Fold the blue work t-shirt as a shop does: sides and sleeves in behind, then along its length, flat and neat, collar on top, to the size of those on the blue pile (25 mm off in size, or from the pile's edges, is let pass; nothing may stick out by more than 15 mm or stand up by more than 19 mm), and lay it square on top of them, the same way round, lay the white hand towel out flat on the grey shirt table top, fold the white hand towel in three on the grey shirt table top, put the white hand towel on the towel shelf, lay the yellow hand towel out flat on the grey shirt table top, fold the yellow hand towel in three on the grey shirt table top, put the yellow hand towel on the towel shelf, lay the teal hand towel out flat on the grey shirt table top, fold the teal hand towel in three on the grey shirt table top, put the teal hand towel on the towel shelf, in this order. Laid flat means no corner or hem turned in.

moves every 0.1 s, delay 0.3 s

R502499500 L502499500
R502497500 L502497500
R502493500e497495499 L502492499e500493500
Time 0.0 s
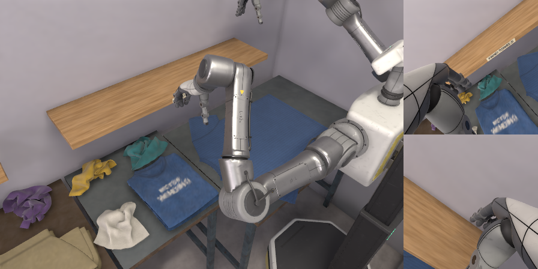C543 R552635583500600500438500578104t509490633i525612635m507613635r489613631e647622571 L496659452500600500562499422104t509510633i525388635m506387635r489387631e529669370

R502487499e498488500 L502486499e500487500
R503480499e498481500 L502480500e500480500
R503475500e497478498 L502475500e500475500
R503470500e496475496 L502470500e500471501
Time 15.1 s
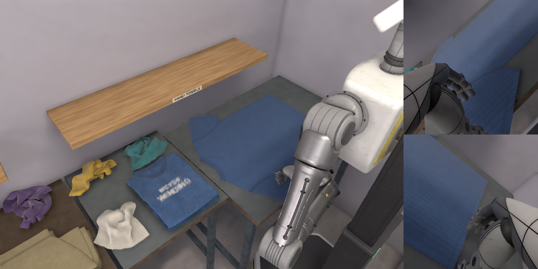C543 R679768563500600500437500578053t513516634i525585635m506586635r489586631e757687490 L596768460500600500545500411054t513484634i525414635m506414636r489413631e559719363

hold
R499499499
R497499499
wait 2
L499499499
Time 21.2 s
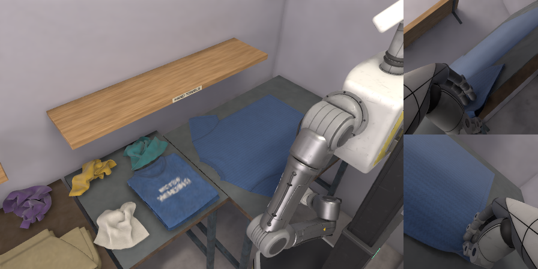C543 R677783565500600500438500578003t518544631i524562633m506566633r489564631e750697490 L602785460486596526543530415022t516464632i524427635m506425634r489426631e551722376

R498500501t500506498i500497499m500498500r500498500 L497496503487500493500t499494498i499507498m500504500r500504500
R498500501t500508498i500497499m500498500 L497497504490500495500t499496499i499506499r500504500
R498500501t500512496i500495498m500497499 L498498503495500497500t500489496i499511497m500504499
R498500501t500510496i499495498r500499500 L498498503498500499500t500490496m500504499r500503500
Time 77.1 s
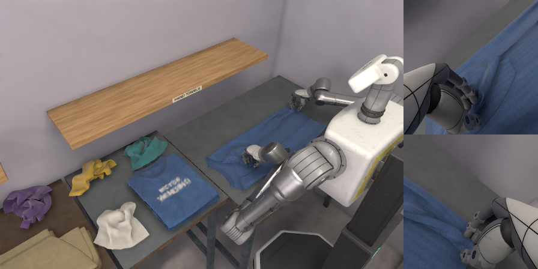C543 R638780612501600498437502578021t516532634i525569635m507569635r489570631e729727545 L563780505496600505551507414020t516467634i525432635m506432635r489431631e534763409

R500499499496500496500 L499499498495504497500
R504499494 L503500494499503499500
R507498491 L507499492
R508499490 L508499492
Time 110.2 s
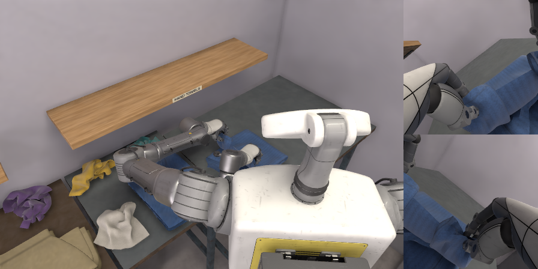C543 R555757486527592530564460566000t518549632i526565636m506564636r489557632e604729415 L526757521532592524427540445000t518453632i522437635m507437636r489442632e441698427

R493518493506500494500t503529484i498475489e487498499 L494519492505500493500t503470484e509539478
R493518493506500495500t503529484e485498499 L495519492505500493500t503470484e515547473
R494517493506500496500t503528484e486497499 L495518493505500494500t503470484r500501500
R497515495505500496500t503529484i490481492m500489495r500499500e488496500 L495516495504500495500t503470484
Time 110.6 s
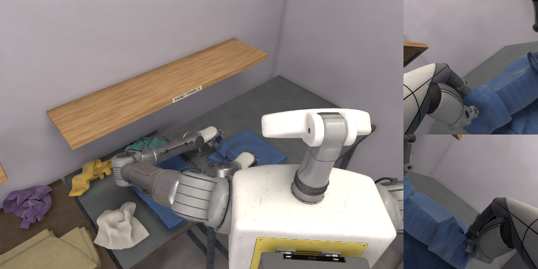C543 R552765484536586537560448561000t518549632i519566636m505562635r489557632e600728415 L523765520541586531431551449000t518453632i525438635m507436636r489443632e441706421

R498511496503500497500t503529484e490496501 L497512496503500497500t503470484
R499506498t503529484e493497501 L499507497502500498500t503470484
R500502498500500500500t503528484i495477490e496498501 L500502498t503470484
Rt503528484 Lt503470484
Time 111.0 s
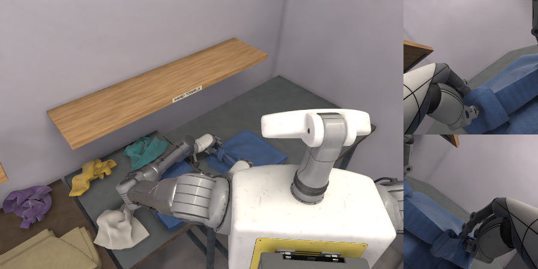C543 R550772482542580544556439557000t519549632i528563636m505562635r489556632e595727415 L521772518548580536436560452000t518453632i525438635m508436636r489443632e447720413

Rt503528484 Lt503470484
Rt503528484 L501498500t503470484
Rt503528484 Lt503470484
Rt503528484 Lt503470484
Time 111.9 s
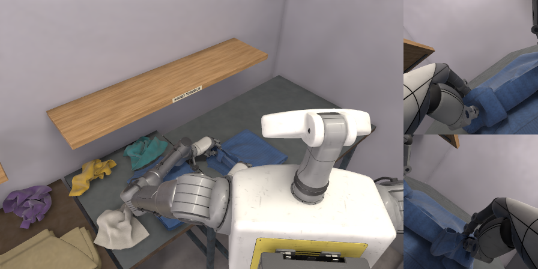C543 R550773482542579544556439557000t519550632i529562636m505562635r489556632e595726415 L521774518549579537437561452000t518453632i525438635m508436636r489443632e448720412

R501499499488500511500i497500499m500501500r500505500e514491513 L501498500490500513500i500499500m499501499r500495499
R501500499488500511500t498488501i498504499m500504500r500505500e513495509 L501500498490500513500t498510501i500496500m499497499r500495500e498463528
R502502499488500511500t499495500i500502500m500501500r500501500e513499505 L501500497490500513500t499505501i500498500m500498500r500498500e505483517
R502502499488500511500t499496500i500505501m500504500r500504500 L502502497490499513500t499505500i500496500m500495500r500496500
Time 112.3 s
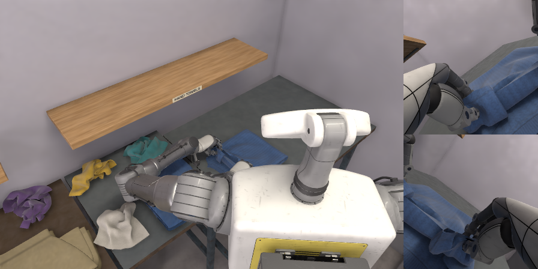C543 R550774482531589534562454563005t517542634i525562635m506563635r489563631e601723420 L521774518537589528428546447007t517459634i525437635m507436636r489437631e442703424

R502502499488500511500t500499500i500503501m500502500 L501502499490499513500t500501500i500498500m500498500r500498500
R501502500489500512500t499496500i500505500m500505500r500506500 L502501500491500513500t500503500i500495500m500496500r500495500
R503502501489500511500t499494500i500506500m500507500r500507500 L503500499491500513500t499505500i500494500m500494500r500494500
R503502501489500511500 L503501499490500513500
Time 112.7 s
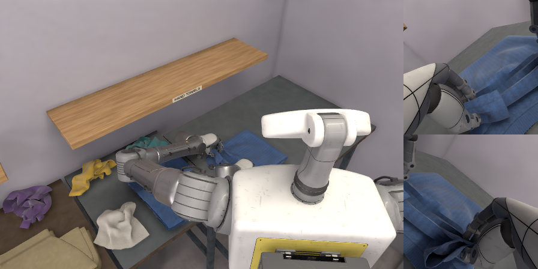C543 R549775481517597518568475569017t516534634i525567636m506567635r489567631e606724422 L520776517519597515422524442018t516467635i525433635m506433635r489432631e444698430

R503501501488500511500i500503500 L504501500490500513500
R505502502488500511500 L505500502490500513500
R503501501490500510500 L504499501492500511500
R498500497494500506500e503498502 L499499498495500507500
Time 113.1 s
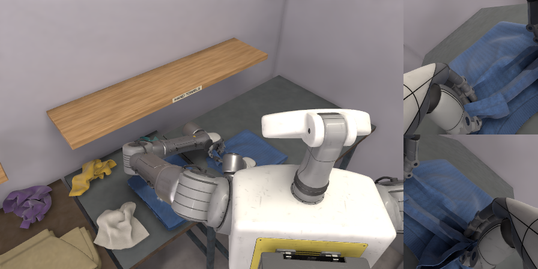C543 R549777481501600502570498572029t515528634i525573636m506574635r488574631e611724421 L520777517502600501420502440029t515472635i525427635m506427635r489426631e450694437

R493499493 L494498494
R490499491 L490499492
R490499491 L490499491
R491500491 L491500492
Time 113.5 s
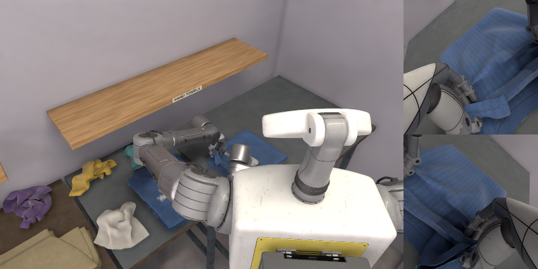C543 R549777481490599490569514571030t515528634i525573636m506574635r488575631e613724421 L519777517489599491421486441029t515472634i525427635m506426635r489426631e454692440

R492501491 L493500492
R493501492 L493500492
R492500492 L492500491
R491499492 L492500490
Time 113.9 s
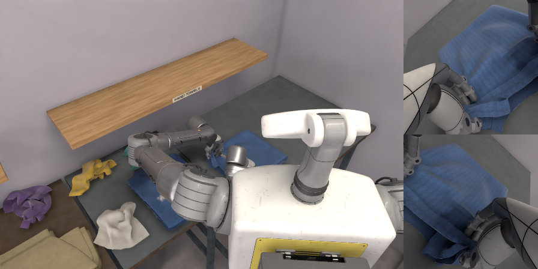C543 R544777477490599490569514571030t515528634i525573636m506574635r488575631e610725420 L515777514489599491421486441030t515472634i525427635m506426635r489426631e450691438

R491499491 L491500490
R492500491 L491500491
R493500491 L492500491
R493500492 L493500491
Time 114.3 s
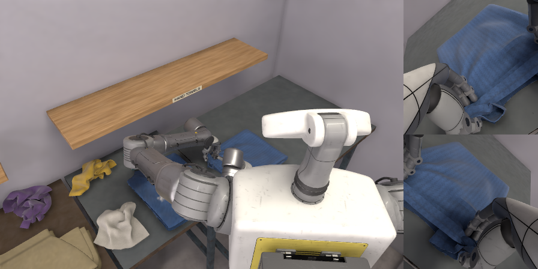C543 R541778474490599490569514571030t515528634i525574636m506574635r488575631e607726419 L511778511489599491421486441030t515472634i525427635m506426635r489426631e446691435

R492500492e493498500 L493499491
R492499492e494496503 L493499491
R492499492e495495505 L492499491
R492500492e495495505 L492499491
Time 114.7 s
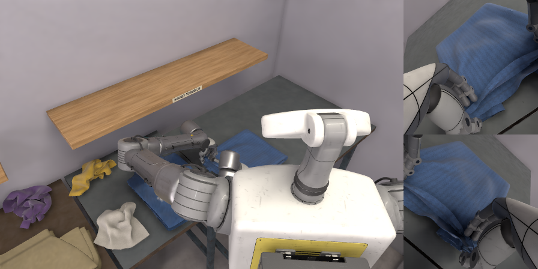C543 R537778471490599490569514571030t515528634i525574636m506574635r488575631e604726418 L508778507489599491421486441029t515472634i525427635m506426635r489426631e442691433

R492499492e495494505 L492498492
R494495493e496493506 L493495493
R496490494e498492508 L494491495
R497487495e500489512 L496487496
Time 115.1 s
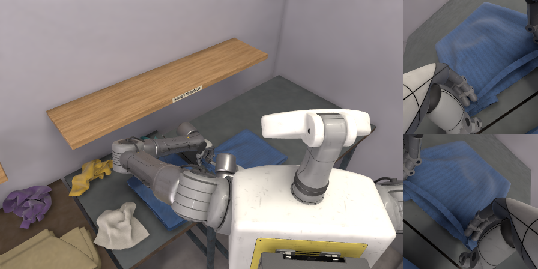C543 R534778468490599490569514571030t515528634i525574636m506574635r488575631e603725420 L504778504489599491421486441029t515472634i525427635m506426635r489426631e439690430

R498484497e502485515 L498485498
R501482499e504482517 L500483499
R502484500e504483516 L503484499
R502490500e502489510 L502490499
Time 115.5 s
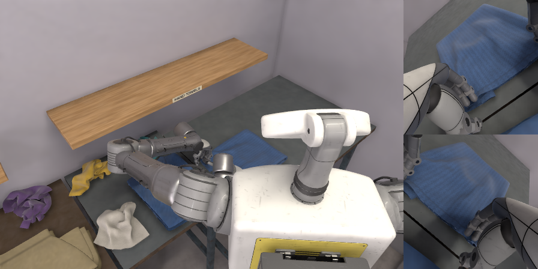C543 R531775466490599490569514571030t515528634i525574636m506574635r488575631e603721424 L502775503489599491421486441029t515472634i525427635m506426635r489426631e436687429

hold
hold
hold
R502499500t500499500i500501500r500501500e501497503 L502498501t500501500i500499500m500499500r500499500
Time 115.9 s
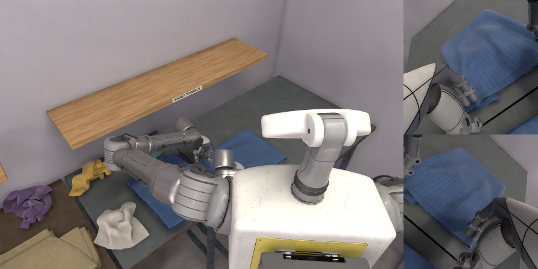C543 R532770467490599490569514571030t515528634i525574636m506574635r488575631e605716428 L502770503489599491421486441029t515472634i525427635m506426635r489426631e435685429

R504500500501500500500m500501500e503494506 L504498502501501500500
R508500502501499499500t500497500i500503500m500503500r500503500e506491508 L506500505501502499500t500503500i500497500m500497500r500497500
R510501503501498499500t500499500i500501500m500501500r500501500e508490508 L508501507501503499500t500501500i500499500m500499500r500499500
R510501504501498499500t499496500i500504500m500504500r500503500e508490508 L508502508501503499500t499504500i500496500m500497500r500496500
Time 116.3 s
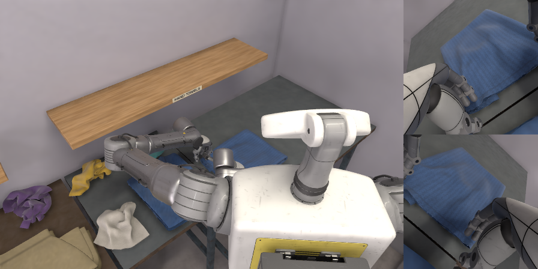C543 R532770467490599491569514571031t515527634i525574636m506574635r488575631e605715429 L502770503489599492420486441031t515473634i525426635m506425635r489425631e435685429

R510502504501498499500t500499500i500501500m500501500r500501500e507492508 L508503508501503499500t500501500i500499500m500499500r500499500
R508503503502498499500t499496500i500504500m500504500r500504500e506495505 L506504507501503498500t499504500i500496500m500496500r500496500
R508503503t500499500i500501500m500501500r500501500 L505504505502503498500t500501500i500499500m500499500r500499500
R506505501501499499500t499496500i500504500m500504500r500504500 L504503503t499504500i500496500m500497500r500496500
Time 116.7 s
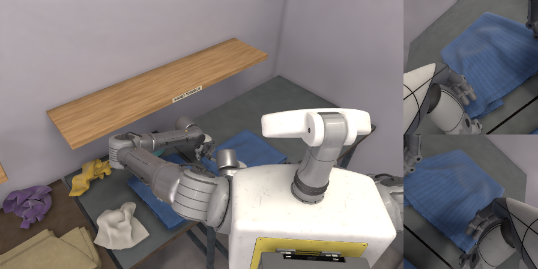C543 R536771469492599492567512573038t514524634i525578636m506578635r488578632e609712432 L505771507490599493418488444037t514476634i525423635m506423635r489422631e439686432

R504506499501499499500t500499500i500501500m500501500r500501500 L502504501501502499500t500501500i500499500m500499500r500499500
R502508499502499499500t499496500i500503500m500503500r500504500 L500506500501501498500t499504500i500497500m500496500r500497500
R502509499502499499500t500499500i500501500m500501500r500501500 L500509499t500501500i499500500m500499500r500499500
R502510499502500499500t499496500i500504500m500504500r500503500 L500511498501500499500t499504500i500497500m500497500r500497500
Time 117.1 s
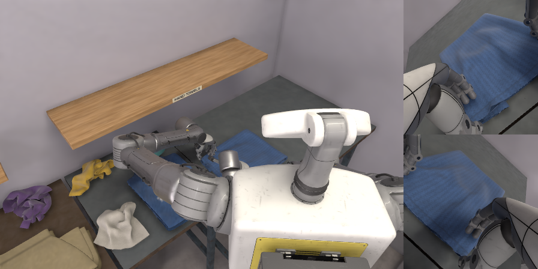C543 R538773470494600493566509574044t514521634i525581636m506581635r488581632e611712432 L507773509492600495416491447043t514479634i525419635m506420635r489419631e441687433

R502510500501500499500t500499500i500501500m500501500r501500500 L502511498502500499500t500501500i500499500m500499500r500499500
R501509500501500499500t499496500i500503500m500503500r500503500 L502508499t499504500i500496500m500496500r500496500
R501507499t499495500i500505500m500505500r500505500 L502505500501500499500t499505499i500494500m500495500r500494500
R501503500r500505500 L502502501
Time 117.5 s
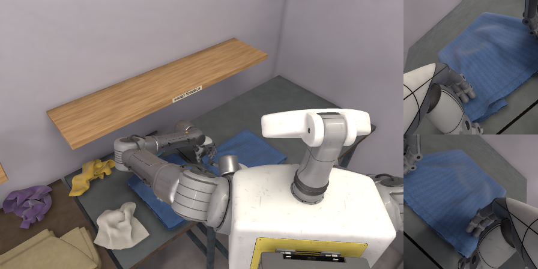C543 R539777470495600496566506575050t513518634i525584636m507584635r489584632e610713431 L507778509495600496415493447048t513482635i525417635m506417635r488416631e442691432

R503501501 L503500501
R504499502 L504499502t500501500m500499500
R506499502 L505499502
R507499503 L506499503
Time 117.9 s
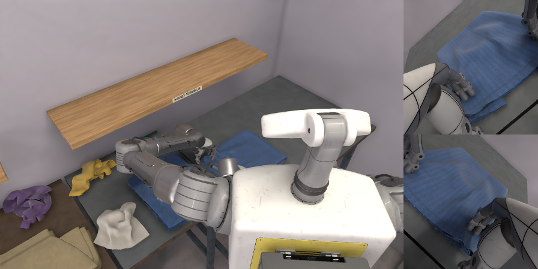C543 R539780471496600496566505575059t512514634i525588636m507589635r489589632e609714430 L507780510496600497415495447058t513486634i525412635m506412635r488411631e443692432

R507499503 L507499503
R506499503e503496504 L507499503
R505499502 L507498502m500499500e508498507
R505499503 L506498503
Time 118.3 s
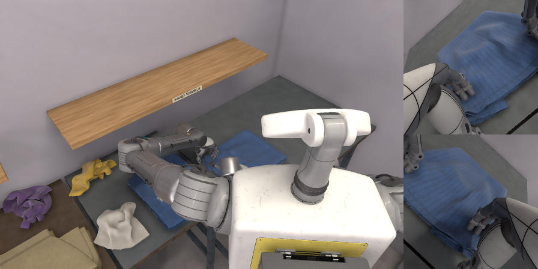C543 R541780472496600496566505575059t512513634i525588636m507589635r489589632e611714431 L509780512496600497415495447059t512487634i525412635m506412635r488411631e445692434

R506499503 L505498503
R507499503 L505499503
R506498503 L505498503
R505498503 L506499503
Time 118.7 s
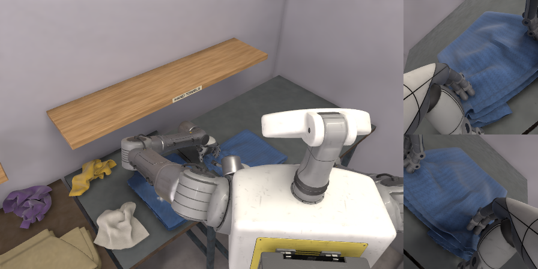C543 R543780474496600496566506575059t512513634i525588636m507589635r489589632e613713432 L511780513496600497415495447059t512487634i525412635m506412635r488411631e447692435

R504499502 L505499502
R503499501
R502499500 L502498499
Lm500499500
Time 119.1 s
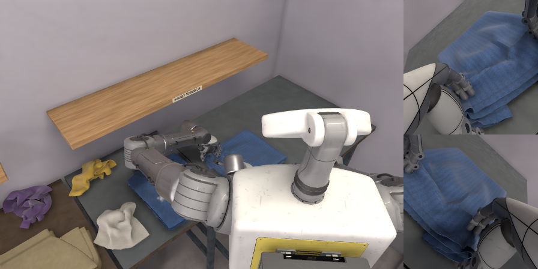C543 R545779475496600496566506575059t512513634i525588636m507589635r489589632e614712432 L513780515496600497415495447059t512487634i525412635m506412635r488411631e449692437

hold
hold
R500501499504502497500t500499500i500501500m500501500r500501500 L500501498503499496500t500501500i500499500m500499500
R499503498507503494500 L500502497505498492500m500498500r500499500
R497504497509504492500t500498500i500501500m500502500r500501500 L498503496506497491500
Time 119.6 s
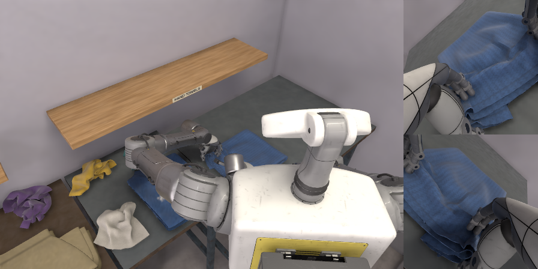C543 R545779475496600496566505575059t512513634i525588636m507589635r489589632e615712432 L513780515496600497415495447059t512487634i525412635m506411635r488411631e449692437

R497504498509504492500i500501500m500502500r500501500 L499503496507496490500t500501500i500498500m500498500r500498500
R497505498509504492500i500502500m500502500r500502500 L500505496507496490500t500501500
R498506498508504492500t500501500i500499500m500499500r500499500 L500505497507497491500t500499500i500501500m500502500r500501500
R500504499506503494500t500506500i500497500m500498500r500495500 L501503498505498494500t500498500i500501500m500501500
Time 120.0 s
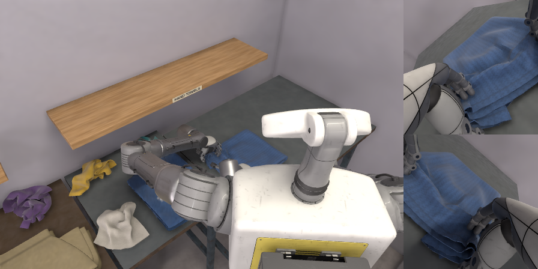C543 R545781475506600507570491571062t512512634i525589636m507590635r489590632e608714430 L513781514508600505418509444061t512488634i525411635m506410635r488410631e445696431

R503504501503501497500t501515498i500491499m500495499r500494500 L502503498503499496500t501491500i500504500m500502500r500505500
R504505503502500498500t502529495i499485498m500492499r500495500 L504504500t501482498i499509499m500504499r500506500
R505504503502500498500t503537490i499480496m500488498r500496500 L505504501501500498500t502471496i499514499m500507499
R504501501502500498500t501523494m500489499r500493500 Lt503465491i499518497m500511498r500505500
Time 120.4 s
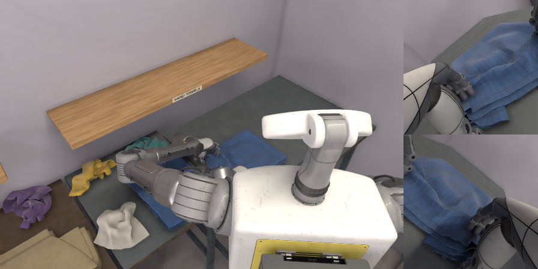C543 R544781475514598515571480568056t513515634i525586635m507588635r489586632e602715429 L513781514516598513421521443060t512488634i525412635m506411635r488411631e443699427

R503499500502500498500t499507498i500493499m500492499r500493500 L503501499502500498500t501479495i499514498m500511499r500507500
R502499499502500498500t497494503i500500501m500498500r500496500 L503499498502500498500t499495500i500508499m500508500r500509500
R502499499502500498500t496485505i500505502m500501501 L503500499502500498500t497504503i500502500r500508500
R503499501502500498500t496479505i501511502m500505502r500502500 L503500500501500498500t497508503i500499501m500501501r500503500
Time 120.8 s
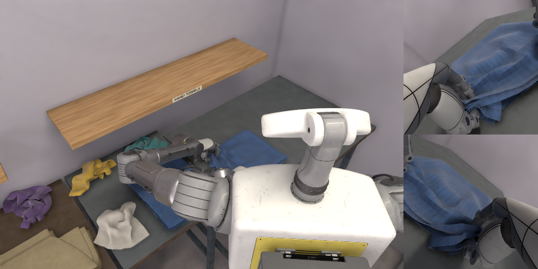C543 R546783477517597517570476567010t518546628i524568632m507575633r489579632e601715428 L515783516519597514421523443012t518454628i524430633m506422633r488419631e443700427

R503500502502500498500t497486503i501507502m500501502r500499500 L503500500501500498500t497512503i501495501r500499500
R503500501502500499500t498490502i501505501m500501501r500500499 L503499500502500498500t497516503i501492502m500498501r500496500
R502502500502500498500t499494502i500500501r500498500 L503499499502500497500i501495502m500500501r500499500
R503502501502500497500t499498501i500499500m500499500r500497500 L502501499502500497500t498512503i500498501
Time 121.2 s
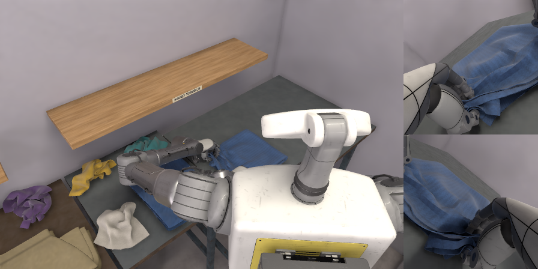C543 R546782477520596520569472567031t515531633i525577635m507578635r489579632e600715428 L515782516522596516422527444019t517462632i524429634m506425635r488425631e444701427

R503503501503500497500t500504499i499496499m500498499r500495500e494498501 L501502499502500497500t499507502i500502500r500502500
R504503502503500497500t501514497i499491498m500495499 L501503500502500497500t499503501i500503499r500504500
R504503502504500496500t502523493i499487497m500493498r500497500 L502503501503500497500t500497499i500506498m500502499r500507500
R503501501504500496500t503529488i499483495m500491497r500498500 L504503500503500496500t501489497i499510497m500505498
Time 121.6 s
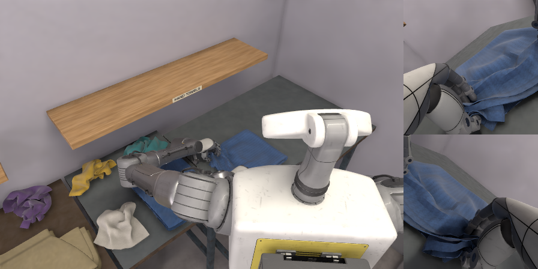C543 R547782478522595523568468566030t515530633i525576635m507576635r489575631e599714428 L516782516526595519423532444027t516468633i525425636m506425635r488424631e444703426

R502500501504500496500t502522490i499486495m500491497r500497500 L505503500504501495500t501480494i499513497m500507498
R502499501504500496500t500515493i499488496m499492498r500496500 L505501499504501495500t502473489i498516495m500509497
R501499500504500496500t500516493i498487496r500496500 L503500499503500496500t502477489i499514495m500508497r500502500
R502499500t501517492m500492498r500497500 L502499499502500497500t501480491i498514495m500507498r500503500
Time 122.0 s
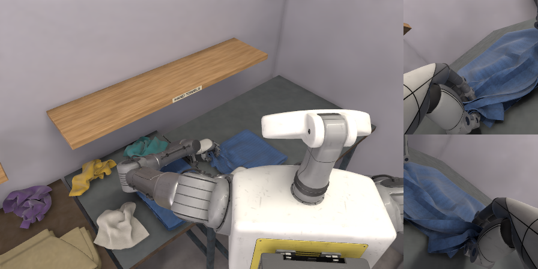C543 R548783479527592528567461564003t519549628i524566633m507569633r489571631e597715428 L517783517531592523425539446010t517458631i524435633m506429634r489431631e445708423

Rt501516493i499486496m500492498r500497500 L503498500501500499500t501481491m500506499r500503500
Rt500514494i499487496m500493498r500497500 Lt501483492m499506499r500503500
R502500500t500511496i499489497r500497500 Lt500486494i499513496r500503500
Rt500508498i499491498m500495499 Lt500490496i500511497m500504499r500503500
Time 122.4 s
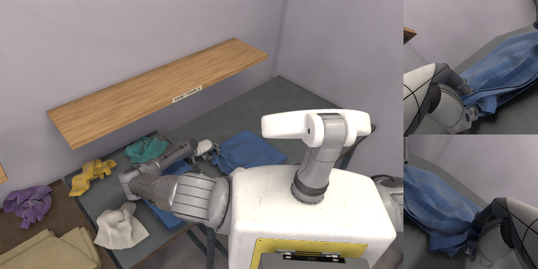C543 R548782479531590531565456562002t519549629i524566634m506567634r489567631e595715427 L518782517535590526427544448002t518453630i524436634m507434633r489434631e446712420

Rt500510497i499489497m500494499r500498500 Lt500487495i499512496m500505499
Rt502520490i498483494m500491497r500497500 Lt502478490i498517494m500508498r500502500
Rt502523488i498482493m500490496 Lt502476488i498518493m500508497
Rt502524488m499489496 Lt502475488i498519493m500509497r500502500
Rt502524487i499481492r500498499 Lt502475487i497519492r500502500
Rt502525487r500497499 Lt503474487i496519492m499510496r500502500
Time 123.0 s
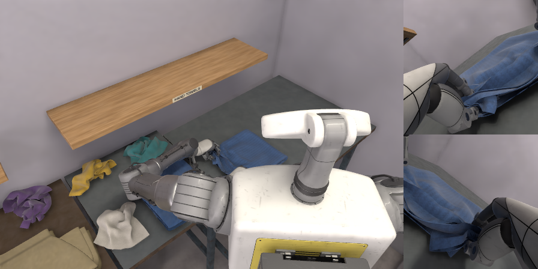C543 R548782480531590531565456562001t518548630i524565635m507566635r489564632e595715427 L518782518535590526427544448001t518453631i525437635m506435634r489438632e446712421

Rt502525487i498480492m500488495 Lt503474487i496520492r500503500
Rt502525487 Lt503474486m500510496
Rt502525487 Lt503474486i498521491
Rt502525487 Lt503473486i499522491m500510496
Rt503526487 Lt503473486
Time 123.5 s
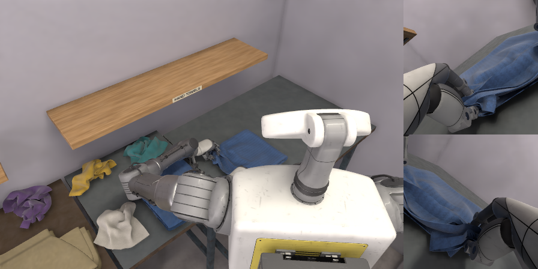C543 R548782480531590531565456562001t519548631i526565635m506566635r489563632e596715427 L518782518535590526427544448001t518453631i523436635m506436634r489440632e446712421

Rt503526487 Lt503473486
R501499499t503526487r500497500 Lt503473486
R501498499t503526486i496479491 L501498499t503472486r500502499
R502496499t503526486m500487495r500496499 L500496499t503472486
R502492499499500501500t503526486 L501492499499500502500t503472486m499511496
R501488499498500502500t503526486 L501488499498500502500t503472485i498523490e493482510
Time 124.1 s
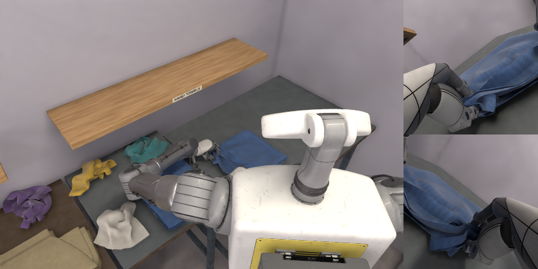C543 R548782480531590531565457562001t519549631i526565635m506566636r489563633e596715427 L518782518535590526427544448001t518453631i523436636m506436635r489441632e446711421

R500486499498500502500t503526486 L502484499498500503500t503472485e492479512
R500486499498500502500t503526486 L501484499t503472485i500524490r500501500e493480510
R500486499498500502500t503526486 L502484499499500502500t503472485e495481509
R500486499498500502500t503527485e504490508 L501484499498500503500t503472485e497482509
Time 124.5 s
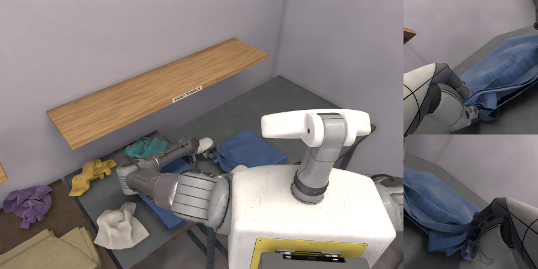C543 R548778480529591529566459563000t518549631i526565635m507565636r489561632e598714429 L518778518533591524426540447000t518453632i518436635m505438635r489442631e443705424

R500486499498500503500t503527485e502481514 L502485498498500503500t503472485e497483509
R501485499498500502500t503527485e501474518 L502485498498500503500t503472485
R501485499498500502500t503527485e501477516 L503485498498500502500t503471485
R501485499497501502500t503527485e502484511 L502485498499500502500t503471485
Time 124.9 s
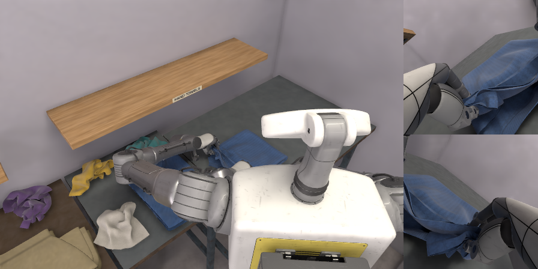C543 R548773479526593526567463564000t518549631i526565635m507565636r489561632e601709433 L517773518529593522424537446000t518453632i518436636m505438635r489442631e440697427

R501486499497501502500t503527485e503486509 L502486497499500502500t503471485
R502487498498500502500t503527485e503486508 L501486497499499502500t503471485r500501500
R501490498t503527485e502489506 L501489497499500502500t503471485
R501492499499500501500t503527485e500493504 L501493498499500501500t503471484m501510495
